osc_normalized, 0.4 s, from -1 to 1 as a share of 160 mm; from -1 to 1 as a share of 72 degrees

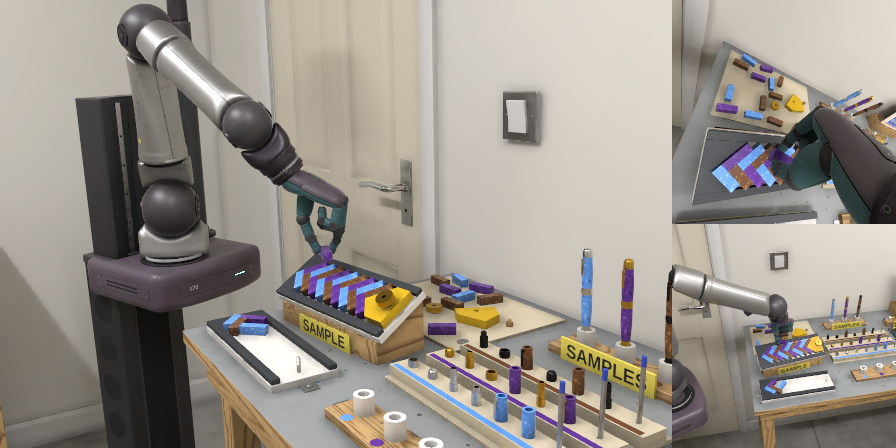R 483 -5 1003, 0 0 -100, 67 74 0, 3, tips 16 33 124, 16 58 125, 6 45 63, -10 43 56, -22 42 51. Base. Camera 1246 -856 1295, -64 74 -22, 76 65 -4

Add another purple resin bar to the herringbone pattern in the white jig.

[-0.143, -0.447, -0.273, 0.003, 0.001, -0.182, 1.00, 0.000, 0.000, 0.000, 0.000, 0.000, 0.000, 0.000, 0.000, 0.000, 0.000, 0.000, 0.000, 0.000, 0.000, 0.000, 0.000, 0.000, 0.000]
